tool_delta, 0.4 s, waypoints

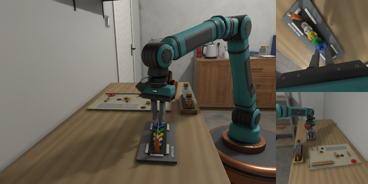R 62 284 645, 0 100 0, -84 0 54, 18. Camera 1160, -1 27 96, 100 5 0

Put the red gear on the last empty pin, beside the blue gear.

R415634480
